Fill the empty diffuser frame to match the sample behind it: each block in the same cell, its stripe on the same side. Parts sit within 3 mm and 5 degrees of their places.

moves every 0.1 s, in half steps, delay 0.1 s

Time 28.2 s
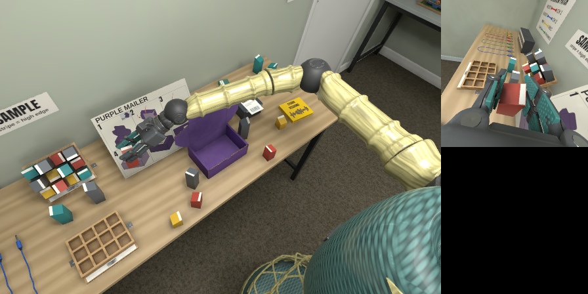C555 R426696371423551461455501589039e584650428

R472558408500488500500
R472558410500490502500
R474558408500490502500
R476558407500490500500
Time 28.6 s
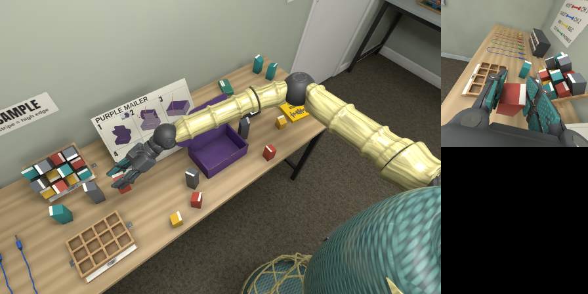C555 R419709351427551455447500585039e573659419

R478556407500490500500
R480554409502490500500
R483548419500492500500
R488540435500494500500
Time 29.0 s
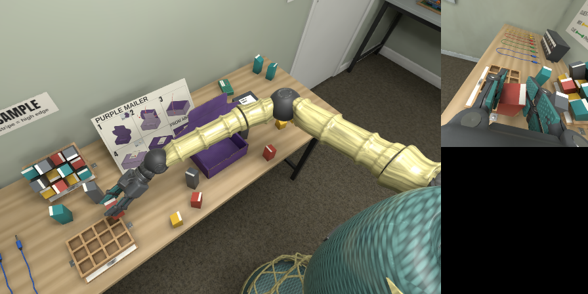C555 R414721331431551449441500581039e562669409

R491532458500494500500
R496524476
R499516488
R500508494
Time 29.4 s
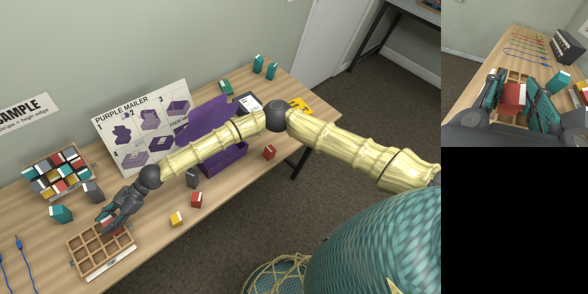C555 R412729321433551446438500578039e557675403

R500504498
hold
hold
hold
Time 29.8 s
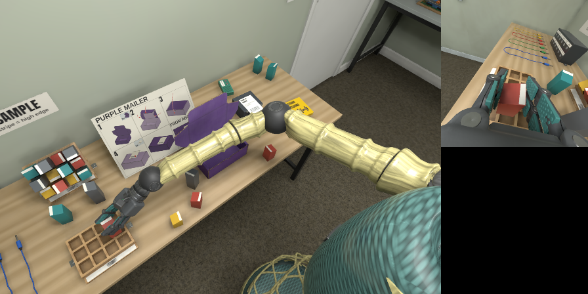C555 R412730321433551446438500578039e557676402

R501510514
R502522524500502500500
R501530522
R501530510
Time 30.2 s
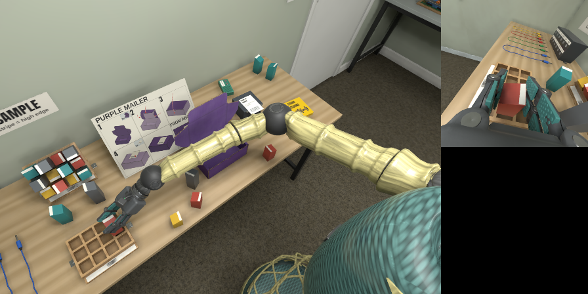C555 R412733324433551447438500579039e558678403

R500526502
R500518498
R502518500
R502522500
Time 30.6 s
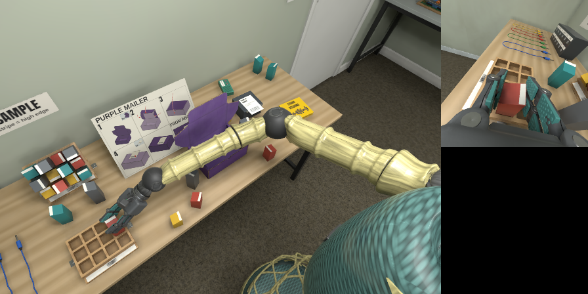C555 R412738324433551447438500579039e559683402

R500522500
R500520500
R500510500
hold
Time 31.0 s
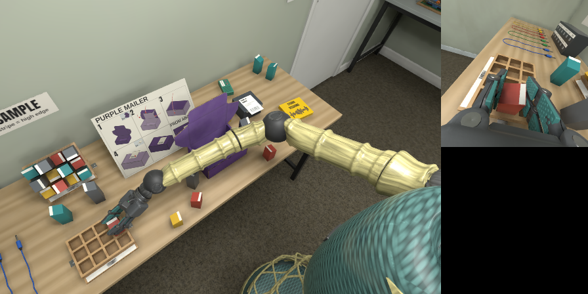C555 R412742324433551447438500579039e560686400

hold
R500504500500500500510
R500504500500500500508
hold
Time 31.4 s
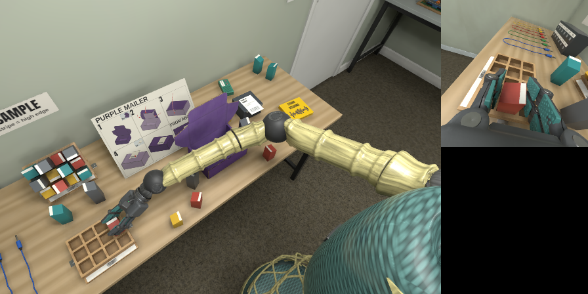C555 R412743324433551447438500579049e560686400

hold
R502488498
R502468498
R504444504
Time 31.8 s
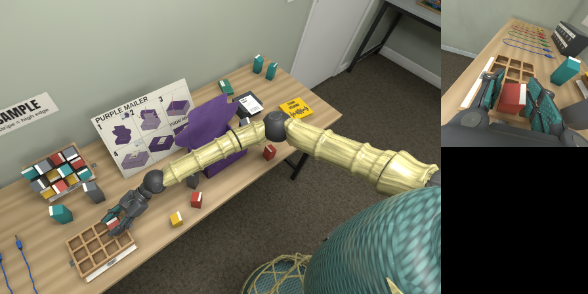C555 R413741324433551447438501579047e560686401

R513426511
R534430528502500500519
R561448548502502500500
R578464563e571452570
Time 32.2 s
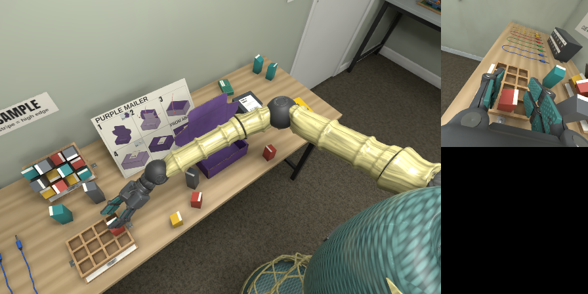C555 R418727328432552448439499579057e562674407

R585472567500502498500
R587476567
R587478567
R589478570500502498500
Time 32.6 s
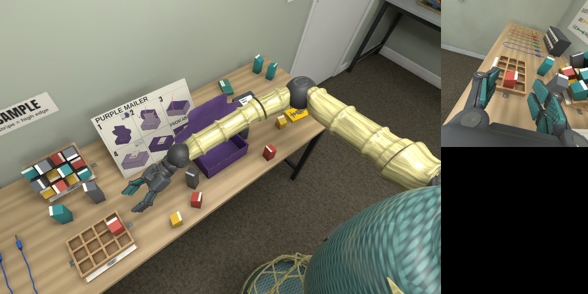C555 R436721343431552449441500580066e578664422

R589480570
R587480568500502500500
R587480568
R587480568500502498500
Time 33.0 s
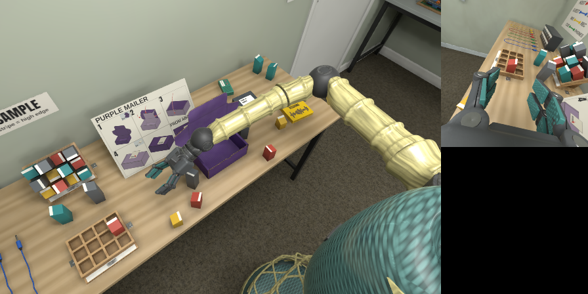C555 R452717356430552451442500582066e599660433

R587482570
R587484568500502498500
R589494568
R589498570
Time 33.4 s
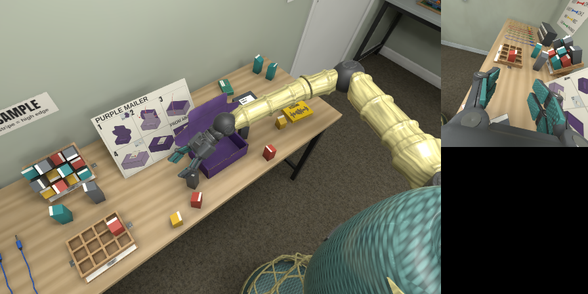C555 R474713373430553453444500583066e622659440

R587502570502502498500
R587504570
R587502570500502498500
R589502570500502498500
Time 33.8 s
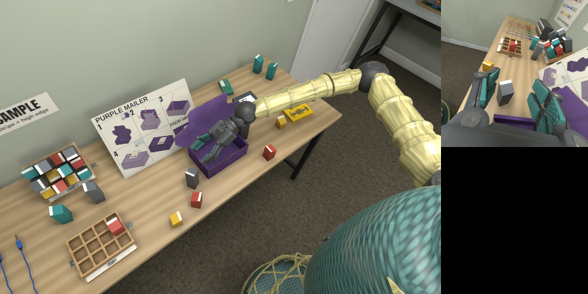C555 R492713388430554454445500584066e645660442

R589502570
R589502570500502500500
R589502570500502498500
R589500570500502498500
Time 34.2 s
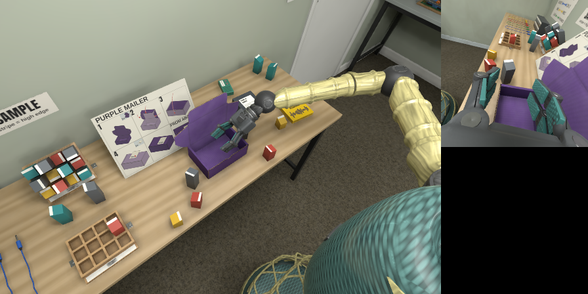C555 R512713403429554455447500585066e668661439

R587500570500502498500
R587502570502502498500
R587502570
R587502568500502500500
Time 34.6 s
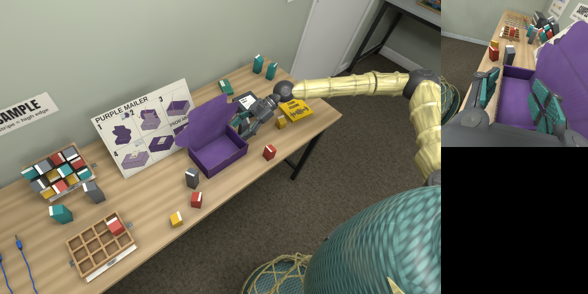C555 R531713419429555457448500586066e688660434

R587502568500504498500
R587502568
R587506568500502498500e560494470
R585514569500502498500e556496470
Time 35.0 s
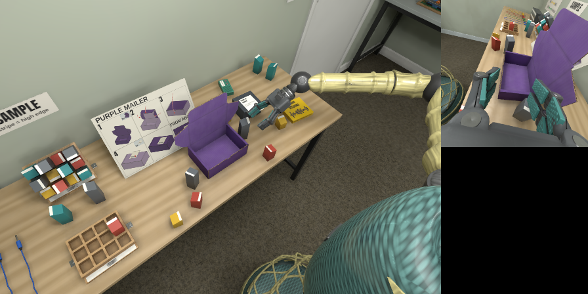C555 R550713434428556459450500587066e704658428

R583524569502502498500e548496473
R580534565
R578546561500502498500
R576552559
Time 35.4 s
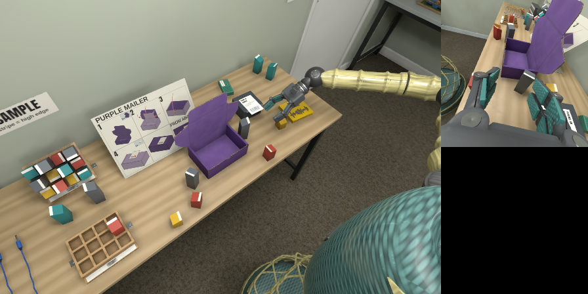C555 R568719448428556460451500587066e714657422

R576554559502502498500
R570550556502504498500
R559542546
R542534533
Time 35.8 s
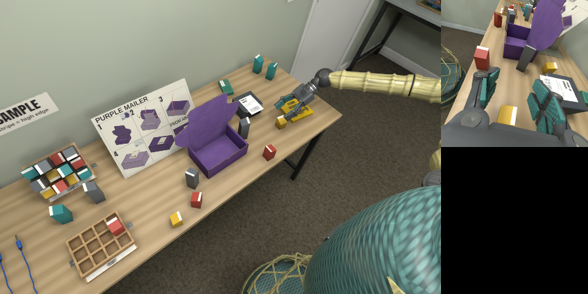C555 R582729460427557461453500588066e719657419

R525528520
R513522509
R504512502
R500506498
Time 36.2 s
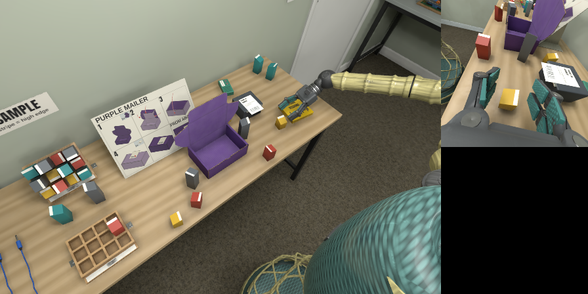C555 R589736465427557462453500589066e719658418

hold
hold
hold
R496498500
R496502498
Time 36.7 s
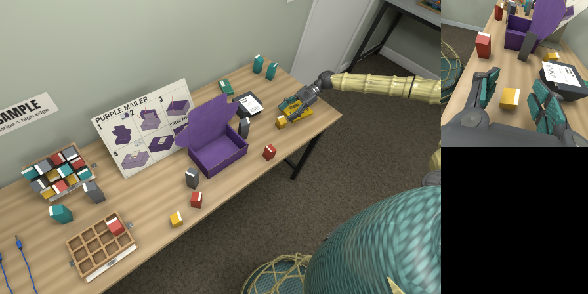C555 R589737465427557462454500589066e719658418

R490518497
R488536495498502500500
R490542495
R496542498
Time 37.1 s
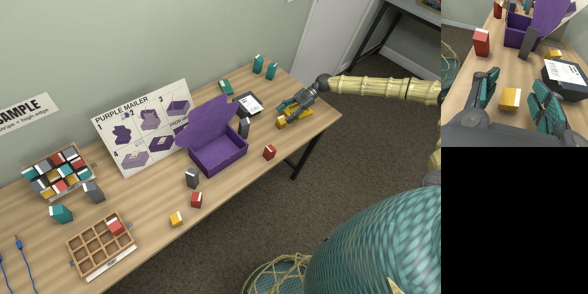C555 R587742464427557462454501589066e717660419

R500536498
R500530498
R498516498
hold
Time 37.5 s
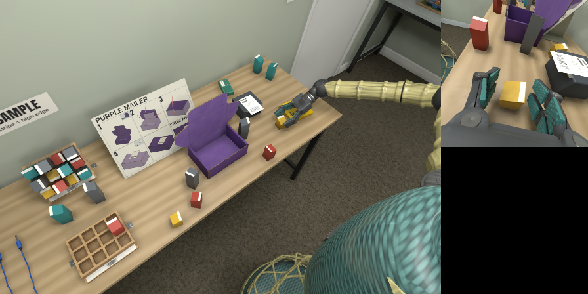C555 R587749465427557462454501589066e715663420

hold
R500498498500500500464
hold
hold
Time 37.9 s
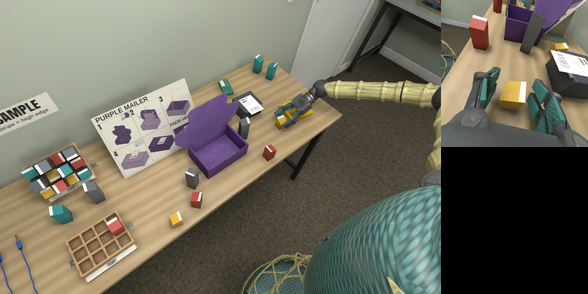C555 R587749464427557462454501589058e715663421

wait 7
R498500498
hold
hold
R498478496
R499456490
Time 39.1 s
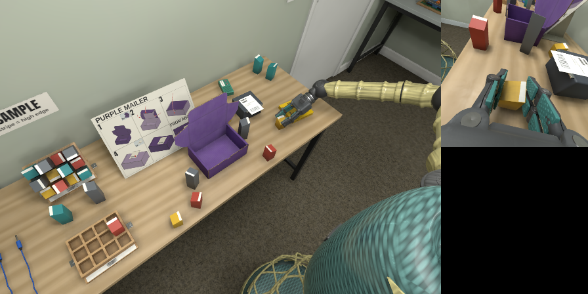C555 R587749464427557462454501589039e715663421

R504444466
R506442437
R509442417
R510440407500498502500
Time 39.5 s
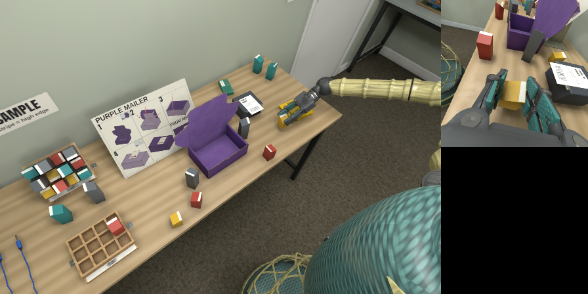C555 R587739457427557462455501589039e721658417

R510438403
R512440405
R512444413
R509452423
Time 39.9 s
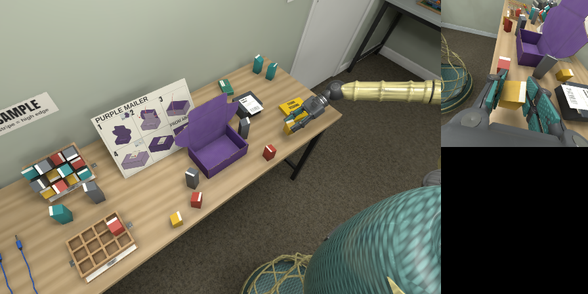C555 R590727437427557462454500589039e732650409

R506464441
R504474462
R503486482
R500496494500500500500
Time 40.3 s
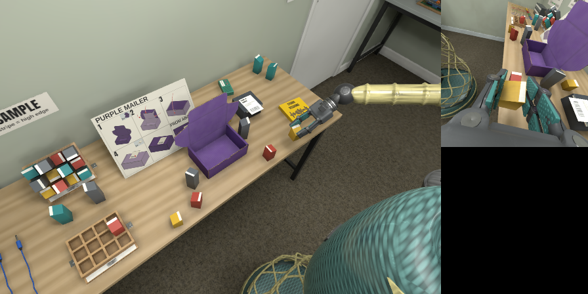C555 R592719424427557462454501589039e739645403

hold
hold
R498500498
B500500508
B500500522
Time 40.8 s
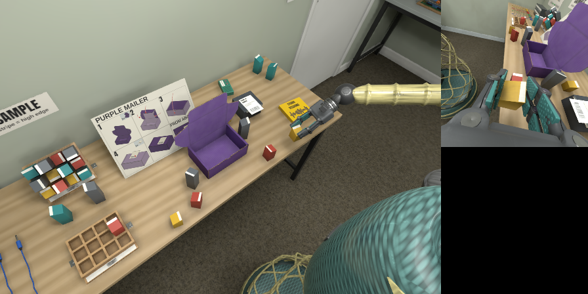C555 R592718424427557462454501589039e739645403

B500500537
R494500498 B500500551
B500500561
R494498496 B500500568
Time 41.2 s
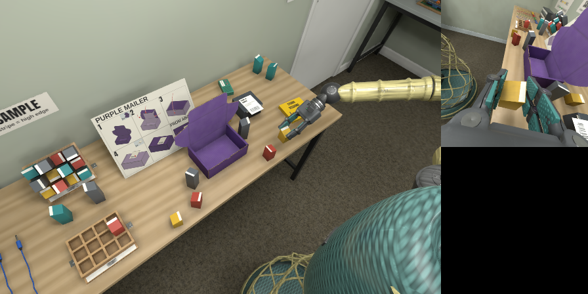C555 R576718421431556455445501584039e724645415

B500500571
B500500571
B500500566
B500500558
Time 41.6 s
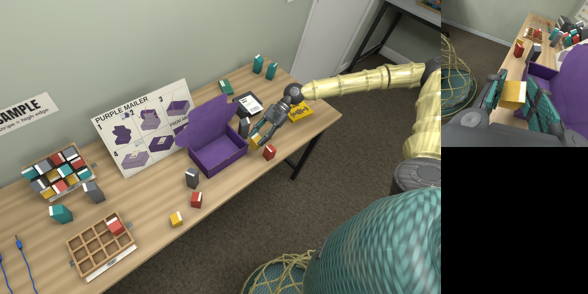C555 R543718409442557441429501571039e690645434

B500500546
B500500532
R504498500 B500500516
R504498500
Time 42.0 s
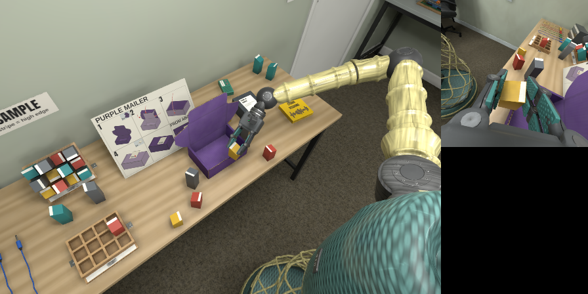C555 R523718397451557434420501560039e665645443

hold
hold
hold
hold
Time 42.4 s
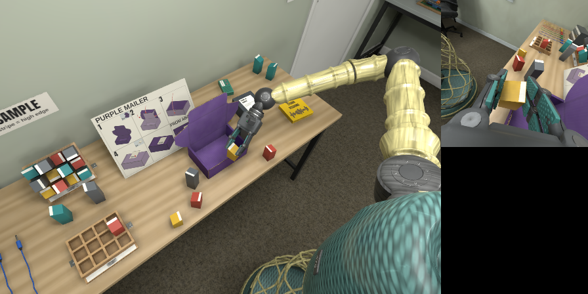C555 R523718397451557433419500559039e664645444

hold
R481488483500508500500
R460478467500518500500
R443468454502526500500
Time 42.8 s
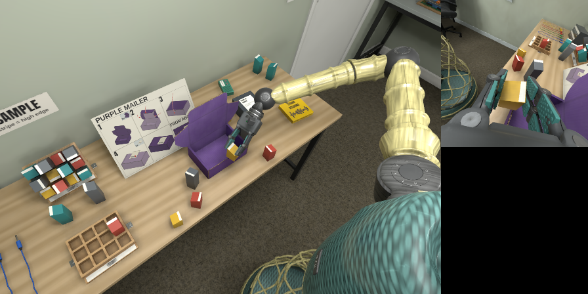C555 R521717396450556434421501561039e664645444

R434462446502530502500
R436464448500530502500
R445470453498526502500
R449474459498524502500
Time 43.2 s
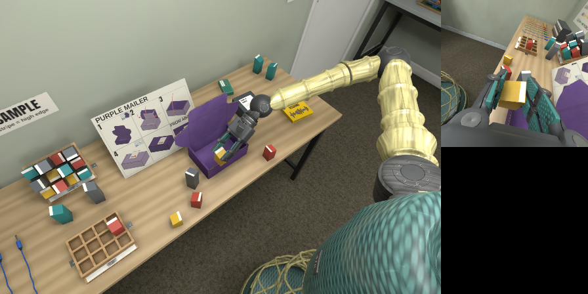C555 R509711385438558446435500576039e657647446

R451480459500524500500
R451484457500524500500
R451486457500522500500e441524510
R449488457500522502500e436536508
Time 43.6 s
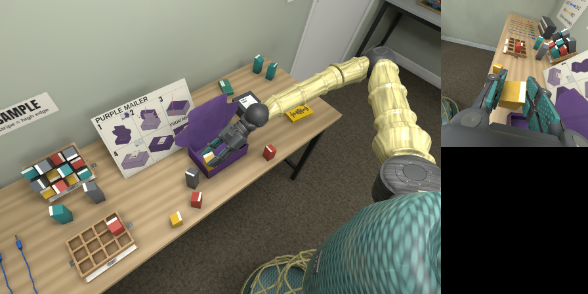C555 R498707377430557458449501586039e646650448

R445494457502526502500
R441498452500530500500
R432498446500532500500
R426500439502536500500e369576491
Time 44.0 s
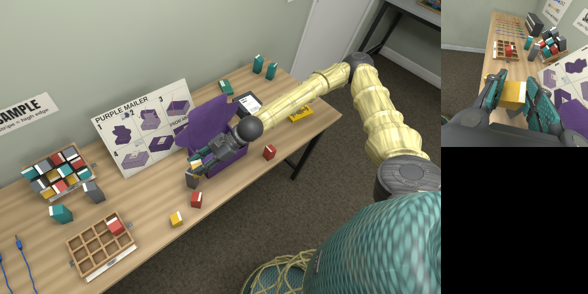C555 R486706367423558472466501594039e630658450

R422504437502538500500
R422510439500538502500
R424514437500538502500e339544460
R426520437502538500500e335528453
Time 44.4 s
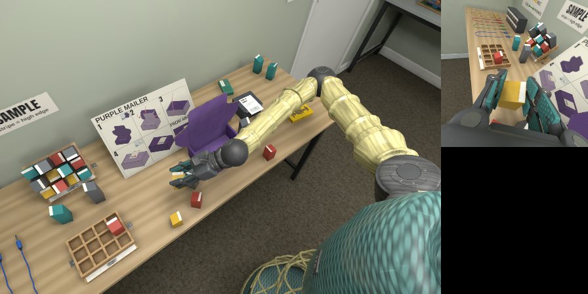C555 R470706355419558493491500600039e600674446

R424520437502536498500
R424524435502536498500
R422522435502538500500
R422522435502538500500
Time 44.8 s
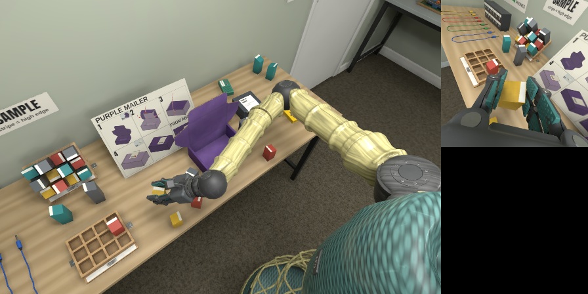C555 R454711341420558515518500598039e567682433

R421522433500538498500e371546390
R423524433500538498500e380544382
R426524435502538498500e390534379
R424522435502538500500e398526374
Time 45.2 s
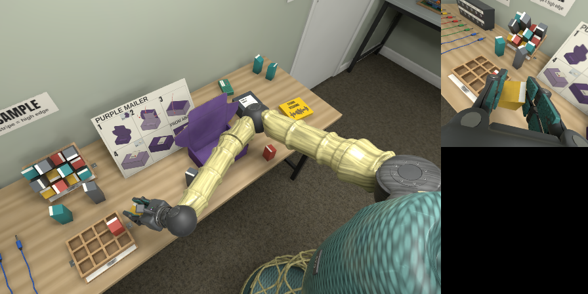C555 R437715328427558536545500590039e539692411

R424522435502536500500e410522374
R426524437502536498500
R434526444500532498500
R447532453500526498500
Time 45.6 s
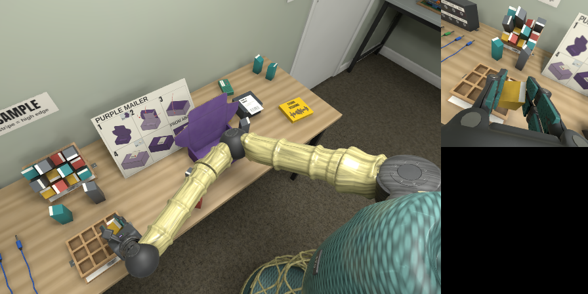C555 R420720314440558555568499574039e520696383

R466532468500518500500
R481528481502508500500
R493522492502502500500
R498514498
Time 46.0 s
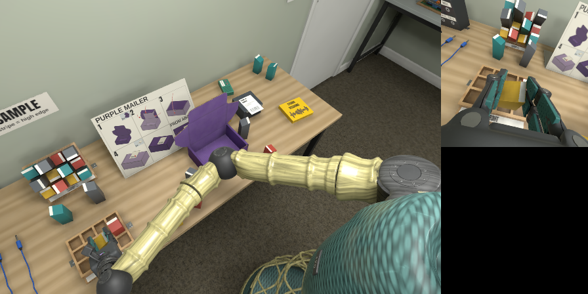C555 R412726306449558564578499563039e512699367

R500508500
hold
hold
R500500502
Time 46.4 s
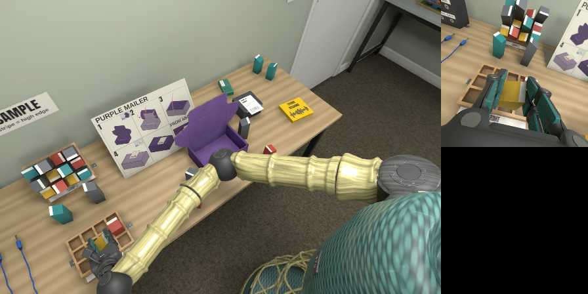C555 R411728306449558564578499563039e512699367

hold
hold
R502518504500504500500
R503536508
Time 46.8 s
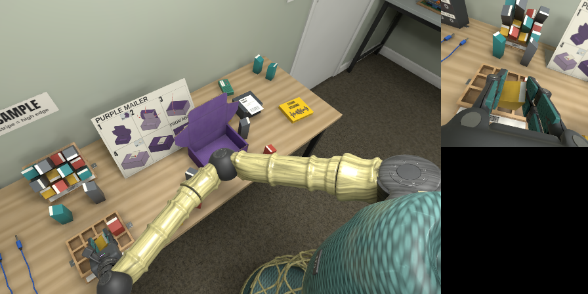C555 R411729307449558564578499563039e512699367

R500544506500502502500
R500538502
R500528500
R500518498
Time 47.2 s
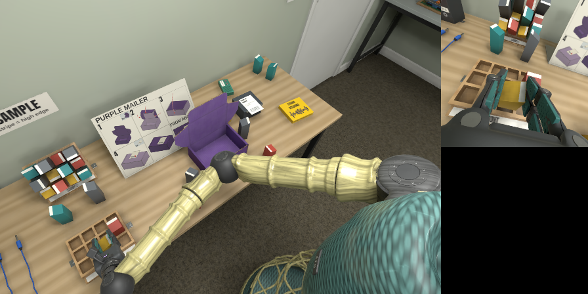C555 R411737308450557565579500561039e514703366

R500510498
R502506500
hold
hold
